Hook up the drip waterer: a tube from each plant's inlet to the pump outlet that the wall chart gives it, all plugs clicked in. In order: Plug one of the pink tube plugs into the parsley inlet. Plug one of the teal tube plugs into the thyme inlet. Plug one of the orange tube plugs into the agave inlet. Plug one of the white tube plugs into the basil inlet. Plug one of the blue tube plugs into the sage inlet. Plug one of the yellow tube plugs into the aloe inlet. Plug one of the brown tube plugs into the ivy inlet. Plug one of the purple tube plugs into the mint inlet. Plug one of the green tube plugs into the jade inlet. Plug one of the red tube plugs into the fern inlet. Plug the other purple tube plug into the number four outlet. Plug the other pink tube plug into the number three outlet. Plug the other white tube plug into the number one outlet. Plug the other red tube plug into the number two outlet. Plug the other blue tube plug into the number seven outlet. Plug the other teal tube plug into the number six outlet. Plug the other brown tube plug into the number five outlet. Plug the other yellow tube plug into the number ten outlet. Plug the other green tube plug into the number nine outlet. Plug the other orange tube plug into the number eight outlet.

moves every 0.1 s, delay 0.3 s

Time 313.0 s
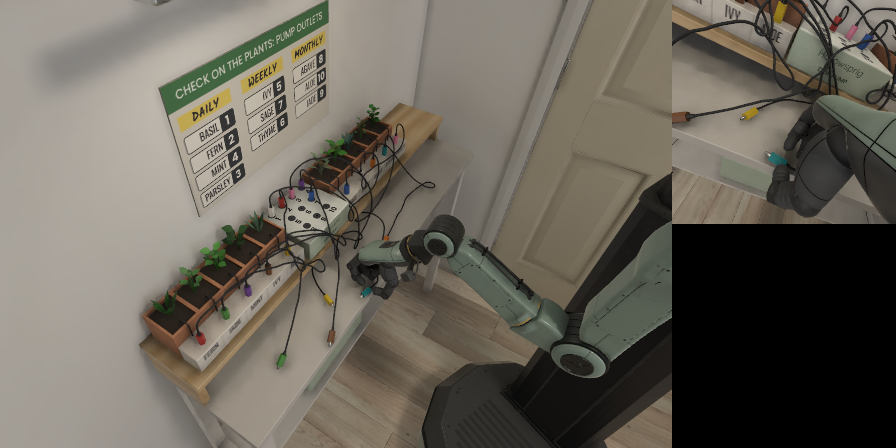C546 R522718407487598484422500563013t522534629i524578630m508553590r487548580e623695357

hold
R500501500500503500500
R500503501500505500500
R500505501500506500500
R500507501500506500500t500502500i500498500
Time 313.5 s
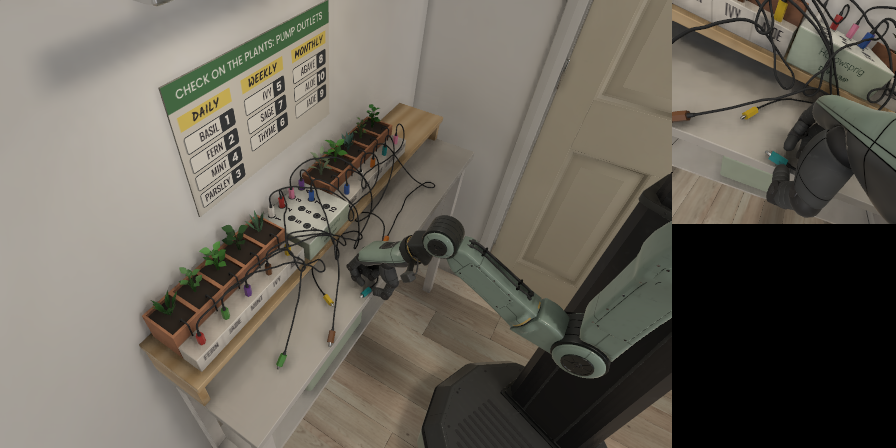C546 R522718407487598484422500563013t522534629i523578630m508553589r487548580e623695357

R500508501500505500500t500505499i501495500
R500507501
R500505500i500495500
Rt500502500i500495500
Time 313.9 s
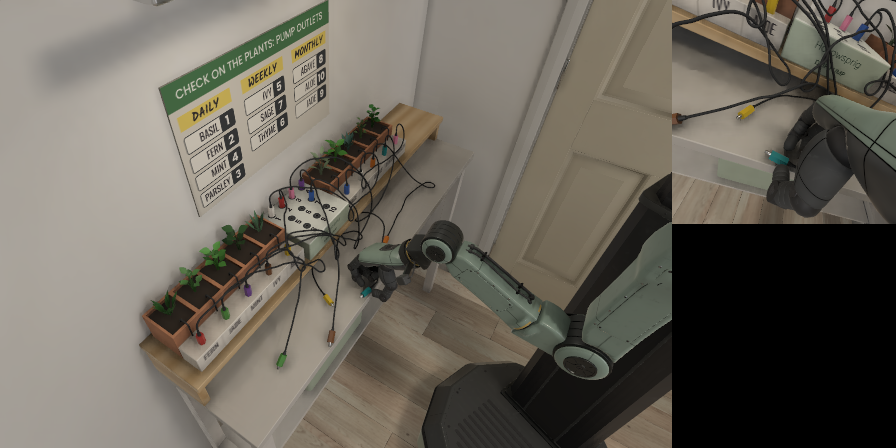C546 R522720407486598485428500569012t523534629i523578630m508553589r487548580e624695356

Ri500495500
R500500500t500502500i501495500
Rt500498500i500499500
Rt500506497i501493496m500500498r500501498
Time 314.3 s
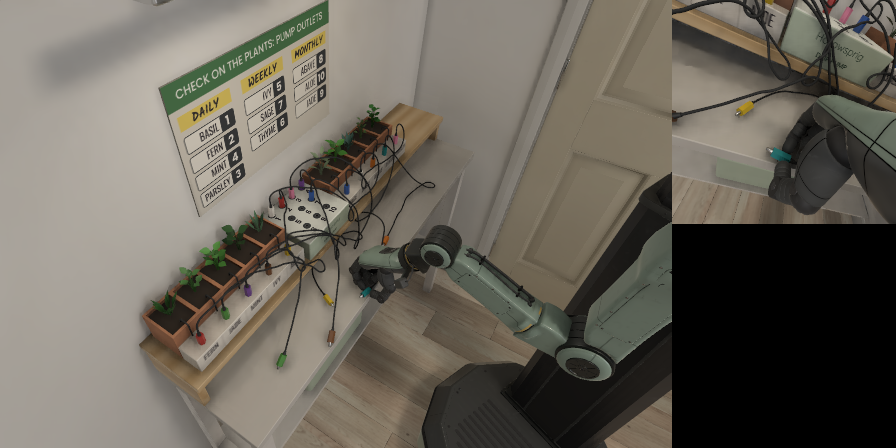C546 R522722407485598485430500571004t523539628i524572631m508552589r487548580e625695356

Rt501514493i502487492m500500496r500500496
Rt502519491i504483490
R500499500m500500496r500500496
R499497501i503484491m500500496r500500497
